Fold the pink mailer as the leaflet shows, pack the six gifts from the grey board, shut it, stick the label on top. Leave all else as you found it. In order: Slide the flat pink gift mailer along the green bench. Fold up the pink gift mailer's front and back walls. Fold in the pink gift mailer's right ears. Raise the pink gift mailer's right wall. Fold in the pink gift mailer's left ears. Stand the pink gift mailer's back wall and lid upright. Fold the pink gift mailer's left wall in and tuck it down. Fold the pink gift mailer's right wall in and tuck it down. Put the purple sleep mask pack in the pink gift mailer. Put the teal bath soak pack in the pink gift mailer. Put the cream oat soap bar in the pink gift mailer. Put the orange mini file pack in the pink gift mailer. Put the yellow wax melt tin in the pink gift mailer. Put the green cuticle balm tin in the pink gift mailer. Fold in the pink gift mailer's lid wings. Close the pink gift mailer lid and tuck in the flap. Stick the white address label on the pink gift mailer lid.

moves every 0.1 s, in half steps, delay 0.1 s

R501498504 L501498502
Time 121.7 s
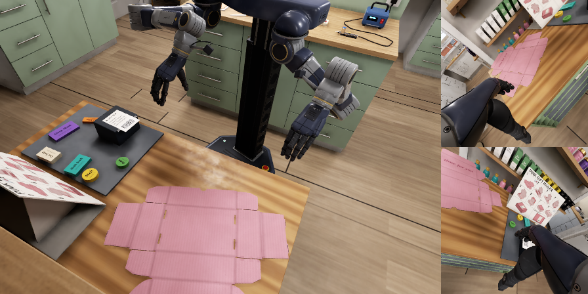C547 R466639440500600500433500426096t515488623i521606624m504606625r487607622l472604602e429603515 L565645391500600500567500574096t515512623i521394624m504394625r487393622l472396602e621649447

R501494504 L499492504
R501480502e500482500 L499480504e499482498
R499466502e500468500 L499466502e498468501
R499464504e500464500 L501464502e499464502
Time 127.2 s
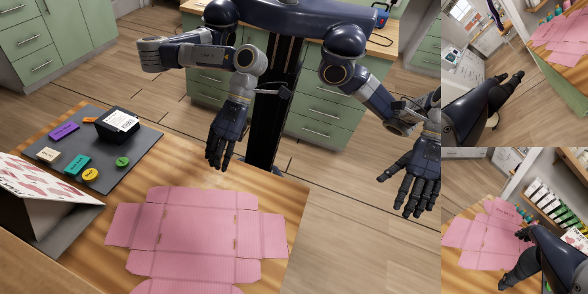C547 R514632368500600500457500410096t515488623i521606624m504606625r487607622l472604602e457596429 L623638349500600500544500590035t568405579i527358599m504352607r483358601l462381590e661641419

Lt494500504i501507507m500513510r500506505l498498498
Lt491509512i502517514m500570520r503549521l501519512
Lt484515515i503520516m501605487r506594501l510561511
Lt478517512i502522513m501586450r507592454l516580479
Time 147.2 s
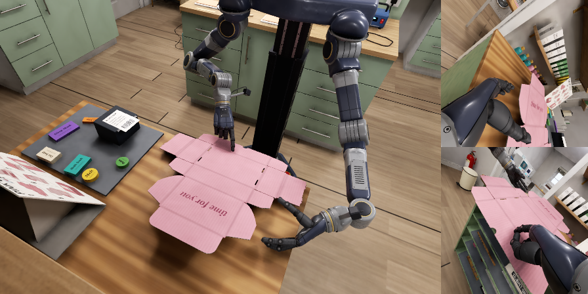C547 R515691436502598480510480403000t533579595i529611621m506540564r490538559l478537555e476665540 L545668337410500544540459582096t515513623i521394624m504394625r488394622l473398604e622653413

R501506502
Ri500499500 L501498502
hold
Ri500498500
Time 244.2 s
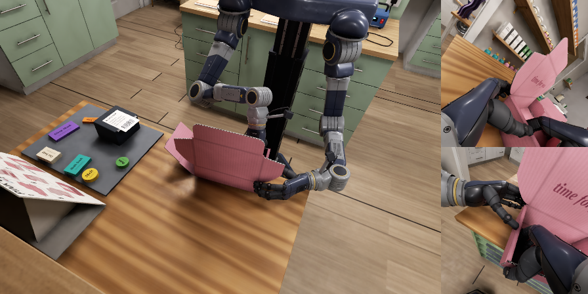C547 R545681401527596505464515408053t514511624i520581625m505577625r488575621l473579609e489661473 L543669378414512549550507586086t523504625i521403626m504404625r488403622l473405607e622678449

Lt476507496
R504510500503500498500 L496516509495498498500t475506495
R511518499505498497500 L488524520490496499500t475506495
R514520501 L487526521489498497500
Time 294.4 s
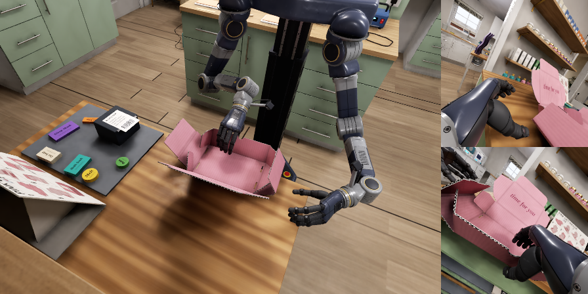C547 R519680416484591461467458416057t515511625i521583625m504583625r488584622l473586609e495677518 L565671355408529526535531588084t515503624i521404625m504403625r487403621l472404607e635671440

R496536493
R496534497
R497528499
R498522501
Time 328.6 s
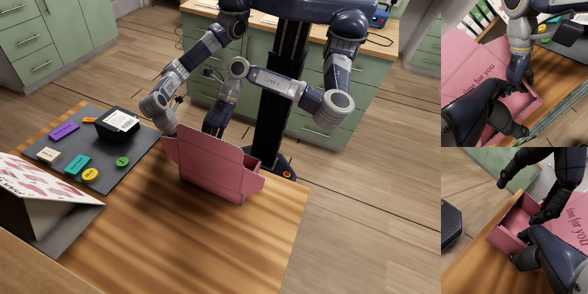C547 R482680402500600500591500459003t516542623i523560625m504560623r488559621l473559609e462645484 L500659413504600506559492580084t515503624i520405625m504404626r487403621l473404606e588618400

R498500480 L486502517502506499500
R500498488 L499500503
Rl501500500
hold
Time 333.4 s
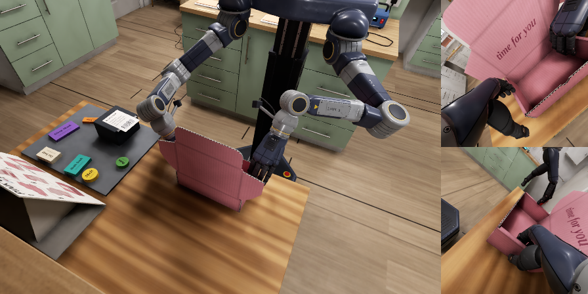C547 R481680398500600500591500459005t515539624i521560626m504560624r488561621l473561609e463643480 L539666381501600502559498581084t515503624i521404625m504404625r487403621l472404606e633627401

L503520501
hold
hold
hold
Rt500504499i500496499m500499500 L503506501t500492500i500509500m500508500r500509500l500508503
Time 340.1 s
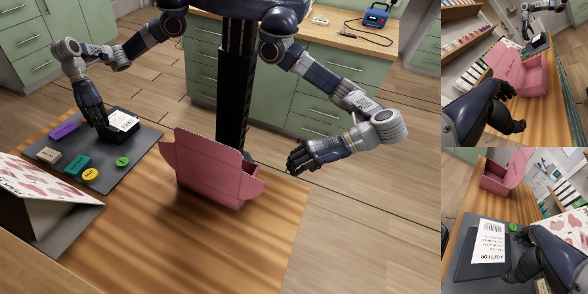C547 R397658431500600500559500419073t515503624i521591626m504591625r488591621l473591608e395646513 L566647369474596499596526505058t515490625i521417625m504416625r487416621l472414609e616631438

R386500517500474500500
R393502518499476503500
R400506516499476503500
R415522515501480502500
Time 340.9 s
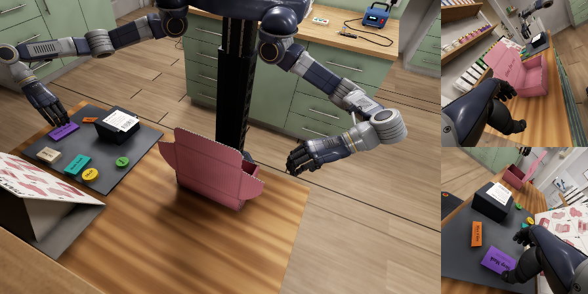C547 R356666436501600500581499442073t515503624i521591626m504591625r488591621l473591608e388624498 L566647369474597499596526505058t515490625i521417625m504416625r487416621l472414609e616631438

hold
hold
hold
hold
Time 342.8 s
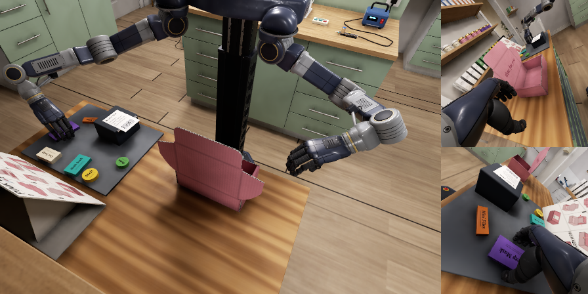C547 R355682436500600500582500442073t515503624i521591626m504591625r488591621l473591608e391628494 L566647369474597499596526505058t515490625i521417625m504416625r487416621l472414609e616631438

Rt500505500i500497500m500495500r500494500
Rt500505500i500497500r500494500l499496500
Rt500505500i500497500m500495500r500495500l499501499
Rt500505500i500497500m500495500r500495500l499503498
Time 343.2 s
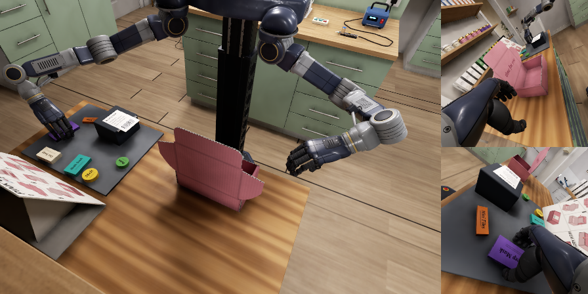C547 R355682435500600500582500442064t515508624i521588626m504586625r488585621l473583611e391628494 L566647369474597499596526505058t515490625i521417625m504416625r487416621l472414609e616631438

Rt500505500i500497500m500495500r499495500l499503498
Rt500504500i500496500m500495500r499495500l499508498
Rt500504500m500495500r500495500
Rt500499500i500496500m500495500r500501500
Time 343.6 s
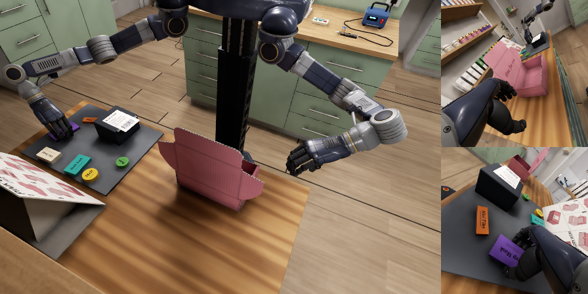C547 R355682435500600500582500442055t515512624i521584626m504580625r487579621l473586610e391628494 L566647369474597499596526505058t515490625i521417625m504416625r487416621l472414609e616631438

Ri500496500m499500500
Ri500496500
Ri500495500m500501500
Ri500495500
Rt500507500i500497500m500498500r500499500
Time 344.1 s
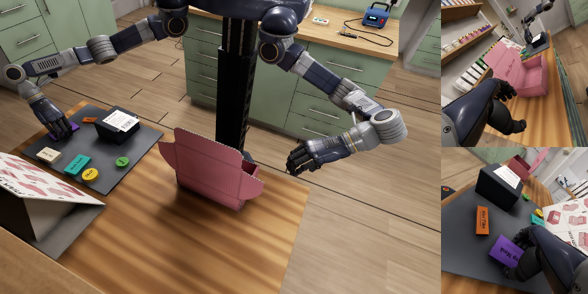C547 R355682436500600500582500442054t515511624i521579626m504580625r487581621l472590609e391628494 L566647369474597499596526505058t515490625i521417625m504416625r487416621l472414609e616631438

Rt501519498i500493499m500495499r500498500
Rt502529495i500487497m500492498r500497500l500499500
R502498504t502529494i500485497m500492498r500496500
R502484504t502529494i499482497m500490498l500499500
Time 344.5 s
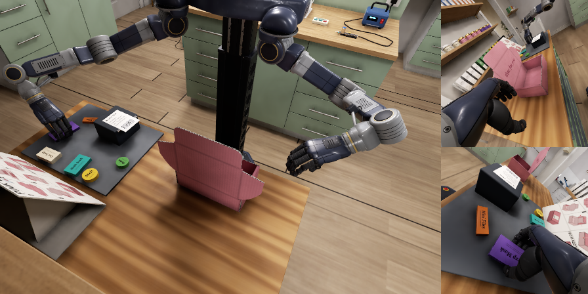C547 R355682436500600500582500442049t515514624i521579626m504579625r487579621l472590609e391628494 L566647369474597499596526505058t515490625i521417625m504416625r487416621l472414609e616631438

R501466502r501496500l500498501
R504434500e491476512
R515408499500502500500
R539410492500510500500t501529493l500501500
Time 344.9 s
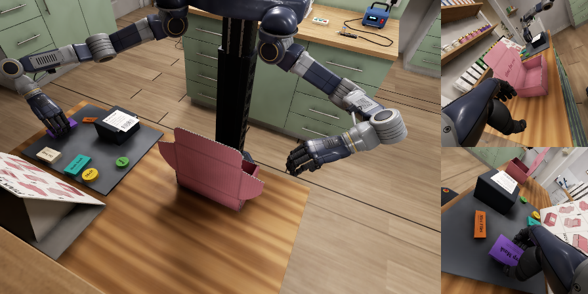C547 R356674435500600500582500442049t516514625i520578626m504578625r488578622l472588610e389626496 L566647369474597499596526505058t515490625i521417625m504416625r487416621l472414609e616632438

R564430483500518500500
R588460474500526500500
R605484467499530498500e518560536
R615496464499532498500e520556528
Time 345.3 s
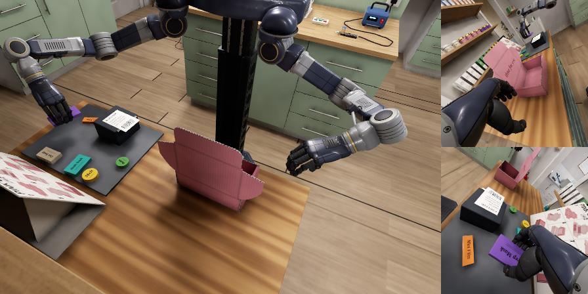C547 R369659431499600500573501432048t516515624i520578626m504578625r488578622l473588610e389631505 L566647369474597499596526505058t515490625i521417625m504416625r487416621l472414609e616632438

R619498464499534498500
R621498463499536498500
R621498463499536498500
R621498463499534498500e518526483
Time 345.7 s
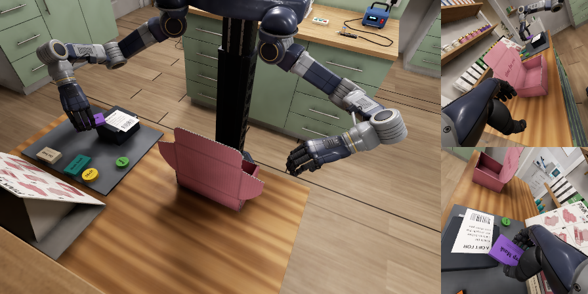C547 R395658423499600500553501415048t516515624i520578626m504578625r488578622l473588610e394643509 L566647369474597499596526505058t515490625i521417625m504416625r487416621l472414609e616631438

R621498463500534500500
R621498463500534500500
R619500464499534498500
R619500464499534498500
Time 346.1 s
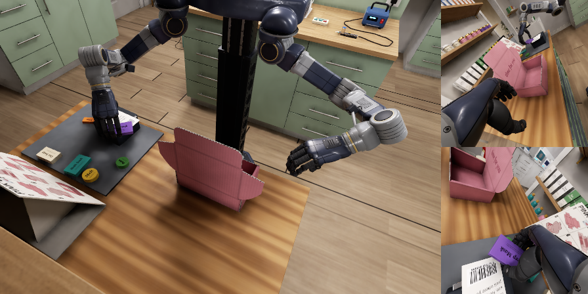C547 R421658414499600500530501405048t516515624i520578626m504578625r488578622l473588610e398648502 L566647369474597499596526505058t515490625i521417625m504416625r487416621l472414609e616631438

R619498464499536498500e524490419
R618498462499536498500e533482406
R618498462500534500500e548480396
R619500464500534500500e563478395
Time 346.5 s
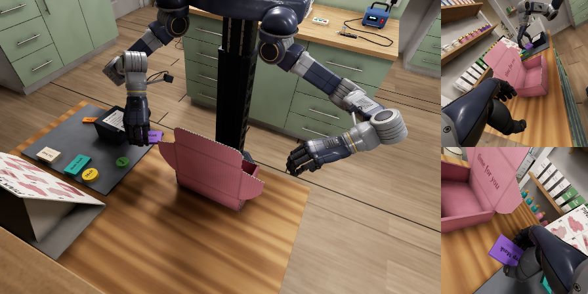C547 R448658406500600500503500400048t516515624i520578626m504578625r488578622l473588610e404646485 L566647369474597499596526505058t515490625i521417625m504416625r487416621l472414609e616631438

R618500465499536498500e576474397
R618498465499536498500
R618498465498534501500t500529494i500483497m501491498r499496499
R614506467498532501500
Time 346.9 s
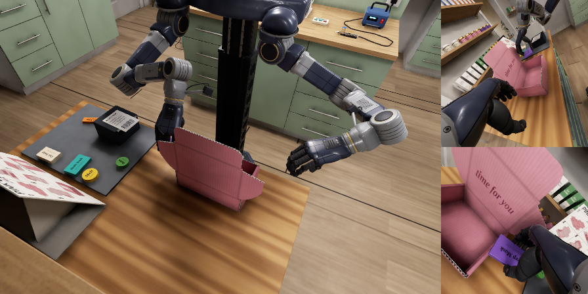C547 R475658397500600501477501403048t516515624i520578626m504578625r488578622l473588610e421641462 L566647369474597499596526505058t515490625i521417625m504416625r487416621l472414609e616632438

R603514471499530498500e603476446
R572520481499520498500
R540524489498510501500
R514518497
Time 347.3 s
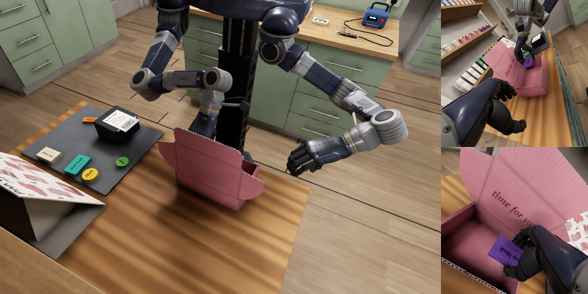C547 R496661391500600501457500410049t515514625i521578626m504578625r487578621l472588610e442636450 L567647369474596499596526505058t515490625i521417625m504416625r487416621l472414609e616631438

R504506503499502498500
hold
R499498503
hold
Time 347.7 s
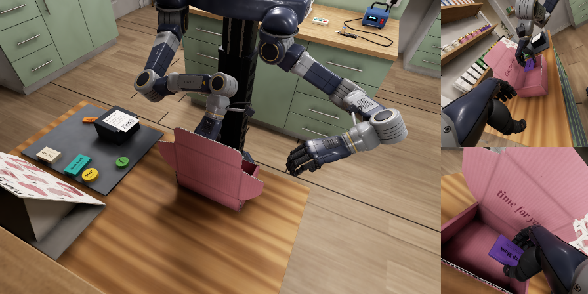C547 R499664390500600500454500411049t515514625i521578626m504578625r487578621l472588610e445637450 L566647369474597499596526505058t515490625i521417625m504416625r487416621l472414609e616631438

hold
R497498504
hold
R497498504
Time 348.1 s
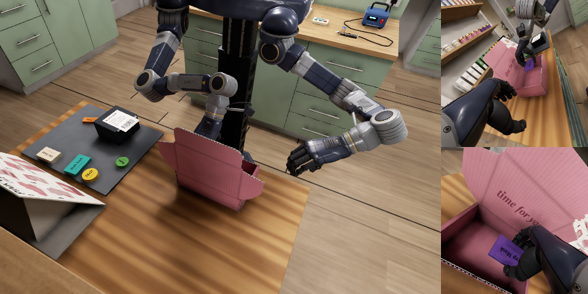C547 R498664390500600500455500411049t515514625i521578626m504578625r487578621l472588610e445637450 L566647369474596499596526505058t515490625i521417625m504416625r487416621l472414609e616632438

hold
hold
R499512503t499529493r501497500
R498528501
R498548501
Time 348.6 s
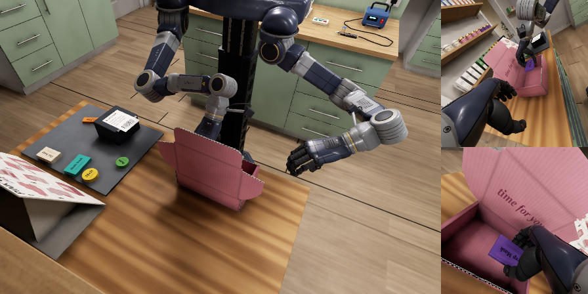C547 R498666390500600500455500411049t515514624i521578626m504578625r487578622l472588610e444637450 L567647369474596499596526505058t515490625i521417625m504416625r487416621l472414609e616631438

R500562500500498500500
R501562502
R499552503e497518511
R499536503
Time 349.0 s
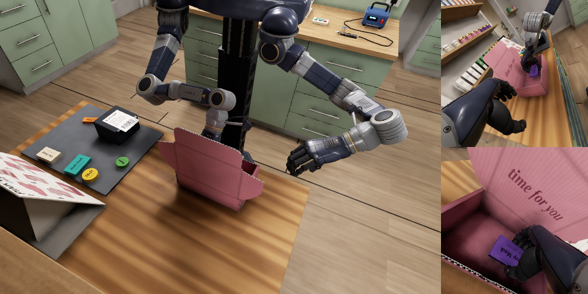C547 R499679390500600501455500411048t514514624i521578626m504578625r487578622l473588610e444643453 L566647369474596499596526505058t515490625i521417625m504416625r487416621l472414609e616631438

R499520503
R499506503t502529494i500483497r500496499
R499500503
hold
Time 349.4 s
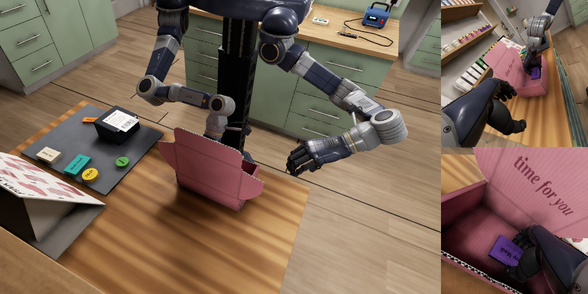C547 R498683390500600500455500411049t514514624i521578626m504578625r487578622l472588610e444645454 L566647369474596499596526505058t515490625i521417625m504416625r487416621l472414609e616632438

hold
Rt500515498i500491499m500495499r500498500
Rt499500500i499500500m500499500r500500501l500501500
Rt500499500i500502500m500502500r500502500
Rt500498500i500503500m500503500r500503500l500503499
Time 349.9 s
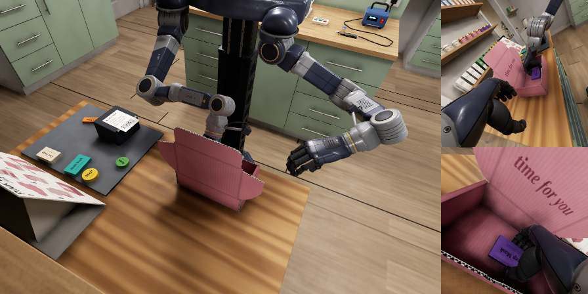C547 R498683390500600500455500411052t514512625i521579626m504579626r487579622l472588610e444645454 L566647369474596499596526505058t515490625i521417625m504416625r487416621l472414609e616632438

Rt500498500i500504500m500504500r500504499l500504499
Rt500493500i500507500m500507500r500507500l500507497
Rt501487500i500514500m500514500r500515500l500509496
Rt501481499i500517500m500521500r500517500l500508497
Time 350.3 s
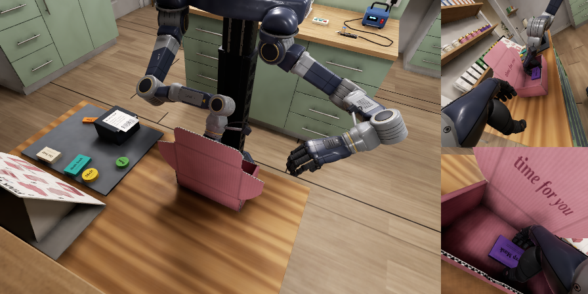C547 R498683390500600500455500411063t514507625i521585626m504585626r487586622l473592608e444645454 L566647369474596499596526505058t515490625i521417625m504416625r487416621l472414609e616632438

Ri500512500m500515500l499510495
Ri500508499m500508499r500508500l499507496
hold
Rr500503500l500502499
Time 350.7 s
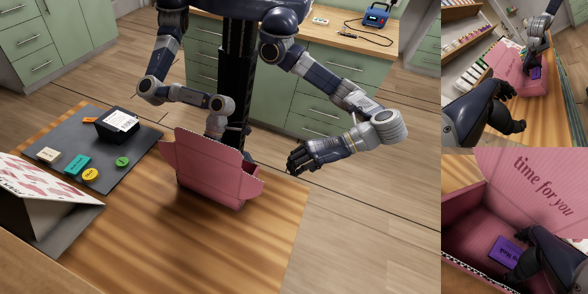C547 R498683390500600500455500411096t515491624i521602625m504603625r487602622l472603603e444645454 L566647369474596499596526505058t515490625i521417625m504416625r487416621l472414609e616632438

Rl501499501
Rl500498501
R499496503
R499494503
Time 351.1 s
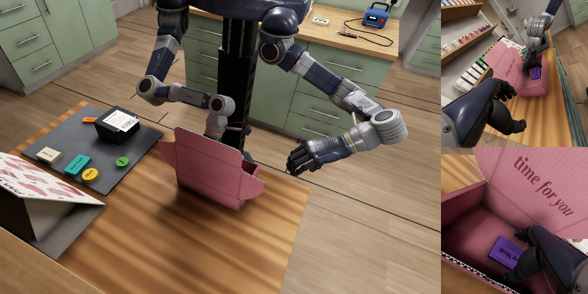C547 R498683390500600500455500411096t515491624i521603625m504604625r487604622l472601604e444645454 L566647369474596499596526505058t515490625i521417625m504416625r487416621l472414609e616632438

R499484503
R499472503
R499446503
R496416505
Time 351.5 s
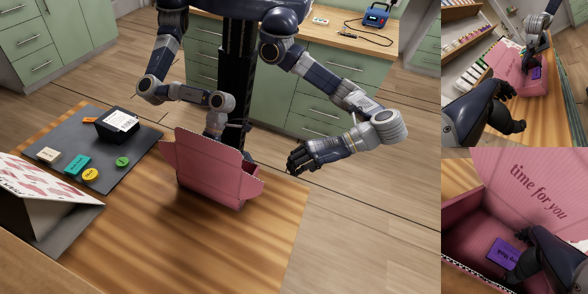C547 R498678390500600500455500411096t515490624i521603625m504604625r487604622l473599605e444644453 L566647369474596499596526505058t515490625i521417625m504416625r487416621l472414609e616632438

R482406512e486460483
R458418523500498500500e465468494
R429444537e441492514
R404476550500498500500e423516538
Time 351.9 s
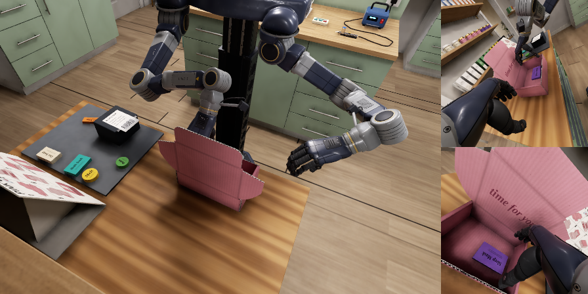C547 R492660393500600500456500410096t515490624i521603625m504604625r487604622l473599605e440637451 L567647369474596499596526505058t515490625i521417625m504416625r487416621l472414609e616631438

R390494554500496500500e412526555
R388500553e414528568
R385502545503496501500e420526574
R382504531503496501500e427520579
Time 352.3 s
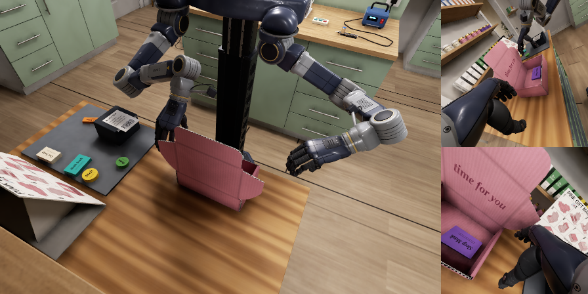C547 R468658404500600499458500409096t515490624i521603625m504604625r487604622l473599605e421642462 L566647369474596499596526505058t515490625i521417625m504416625r487416621l472414609e616631438

R380506514500496500500e437516580
R378506499500496500500e447512575
R378508490500496500500e460506563
R380510481e468500554
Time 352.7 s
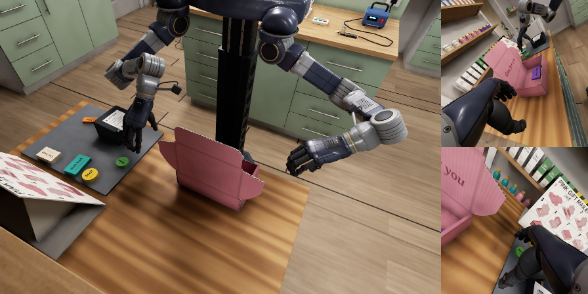C547 R441660405500600500461500408096t515490624i521603625m504604625r487604622l472599605e407646480 L566647369474596499596526505058t515490625i521417625m504416625r487416621l472414609e616632438

R378510478500498500500
R378508478498496501500
R378508478498496501500
R378508478
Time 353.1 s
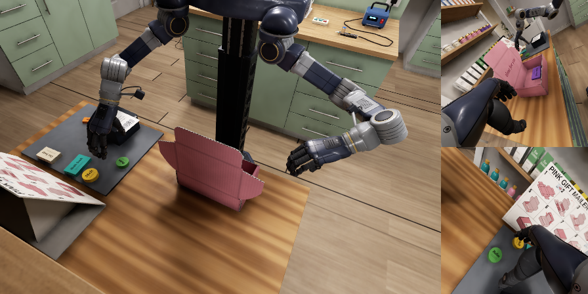C547 R415662399500600500464500407096t515490624i521603625m504604625r487604622l472599605e401646490 L566647369474596499596526505058t515490625i521417625m504416625r487416621l472414609e616631438

R384512480498498501500e482480510
R393518479498496501500
R414522485
R450524491
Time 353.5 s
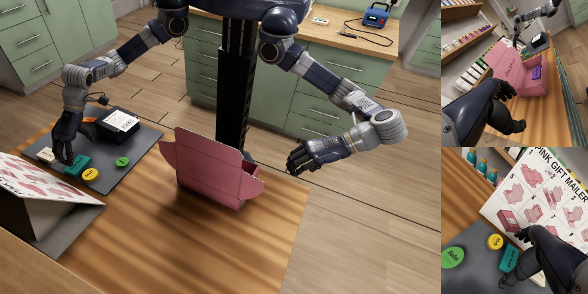C547 R390666394500600500466500406096t515490624i521603625m504604625r487604622l472599605e397642493 L566647369474596499596526505058t515490625i521417625m504416625r487416621l472414609e616632438

R477520496
R493508499
hold
hold
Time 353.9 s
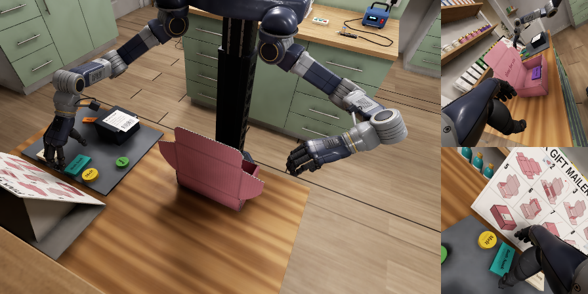C547 R385669393500600500466500406096t515490624i521603625m504604625r487604622l472599605e398642492 L566647369474596499596526505058t515490625i521417625m504416625r487416621l472414609e616632438

hold
hold
R501500502
R504500503
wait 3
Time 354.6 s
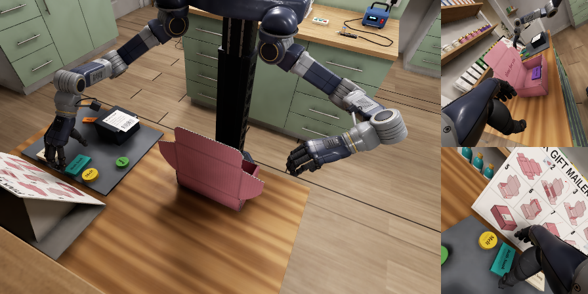C547 R385669393500600500466500406096t515490624i521603625m504604625r487604622l472599605e398642492 L566647369474596499596526505058t515490625i521417625m504416625r487416621l472414609e616632438

R499514503500498500500
R498530501
R496544502
R497550504
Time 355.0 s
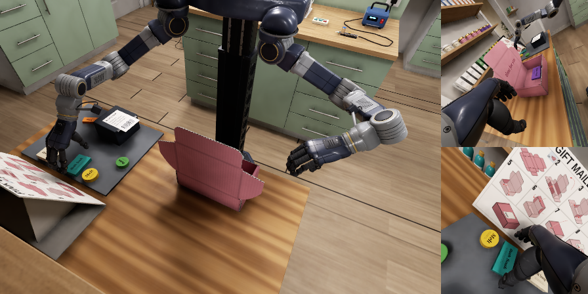C547 R385674393500600500467500406096t515490624i521603625m504604625r487604622l472599605e398644493 L566647369474596499596526505058t515490625i521417625m504416625r487416621l472414609e616632438

R499542503
R501524502
R499510503
hold
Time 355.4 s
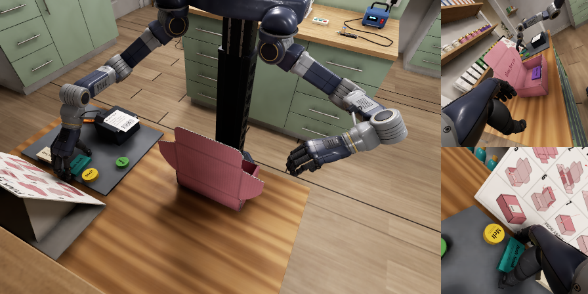C547 R385682393500600500467500406096t515490624i521603625m504604625r487604622l472599605e401648494 L566647369474596499596526505058t515490625i521417625m504416625r487416621l472414609e616632438

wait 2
Rt500507500i500496500m500494500r500495500l500494503
hold
Rt500506500i500495500m500494500r500495500l500495502
Rt500506500i500495500m500494500r500495500l500495502
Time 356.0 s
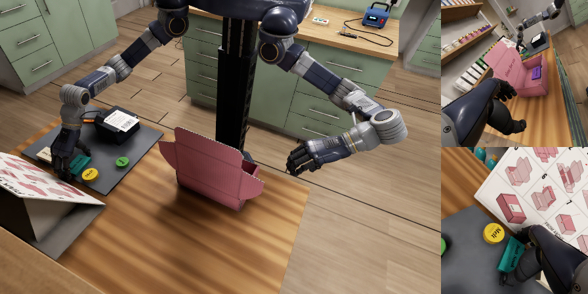C547 R385682393500600500467500406088t515496624i521599625m504599625r487600622l472594607e401648494 L566647369474596499596526505058t515490625i521417625m504416625r487416621l472414609e616632438

Rt500507500i500495500m500495500r500495500l500497501
Rt500507500i500495500m500495500r500495500l500493501
Rt499500500i500495500m500499500r500495500l500496500
Rt500508501i500497501m500498501r500494500l500503499
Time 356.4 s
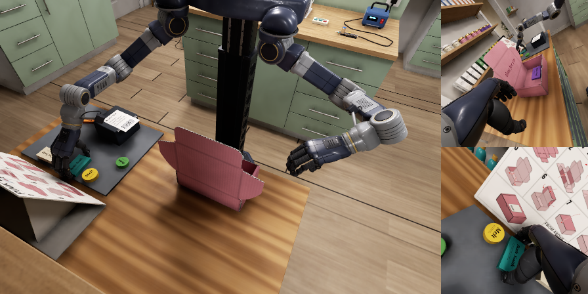C547 R385682393500600500467500406077t516502624i521594625m504594625r487594622l473587610e401648494 L566647369474596499596526505058t515490625i521417625m504416625r487416621l472414609e616632438

Rt500521500i500493501m500496500r500498500
Rt501533498i500488501m500493500r500497500
R501492502t501533497i500485500m500491499e495490498
R501478502i500484500
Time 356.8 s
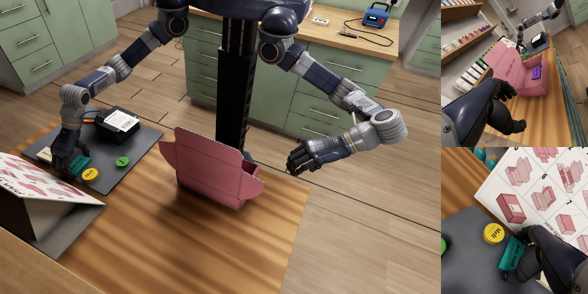C547 R385682393500600500467500406075t516503624i521593626m504593625r487593621l473588610e401648494 L566647369474596499596526505058t515490625i521417625m504416625r487416621l472414609e616632438

R502448504500498500500
R507416505r501495500
R526406511500492500500
R555418520500482500500e484472500
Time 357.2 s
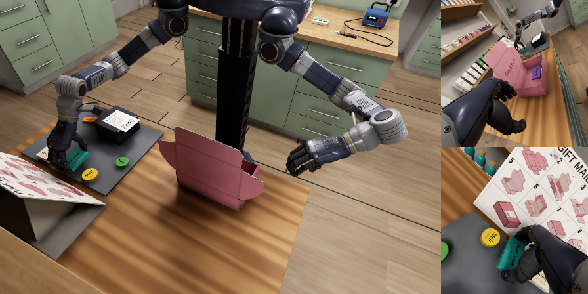C547 R385671393500600500468500405074t516504625i521593625m504593625r487593621l473588609e398643493 L566647369474597499596526505058t515490625i521417625m504416625r487416621l472414609e616631438

R580444529500472500500
R603472537500462500500
R616492541502458499500
R622500543502458499500
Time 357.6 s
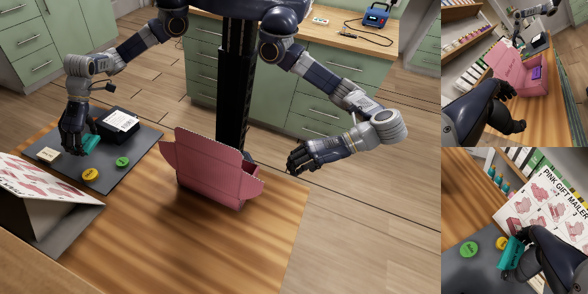C547 R402658399499600499487499401074t516504625i521593625m504593625r488593621l473589609e396641495 L566647369474596499596526505058t515490625i521417625m504416625r487416621l472414609e616631438

R622502540501458497500e509518504
R623500537501456497500e507512496
R623500533502456499500e511508483
R624500523500456500500e515504469
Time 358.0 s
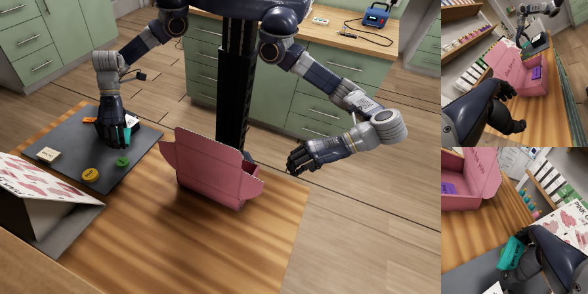C547 R429658407500600500520500402074t516504625i521593625m504593625r488593621l473589609e398645496 L566647369474597499596526505058t515490625i521417625m504416625r487416621l472414609e616632438

R625500507499456498500e518498454
R624500493501454497500e524490436
R621500479502454499500e530482422
R618500465500456500500t499531497e540476414
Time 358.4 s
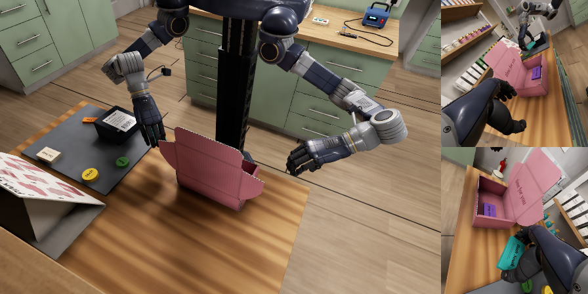C547 R457658409500600500552500414074t516504625i521593625m504593625r488593621l473589609e403645486 L566647369474597499596526505058t515490625i521417625m504416625r487416621l472414609e616631438

R616498454499458498500e550474413
R612498447499458498500e562470413
R604504445499460498500e569470418
R595510445497464499500e573474430
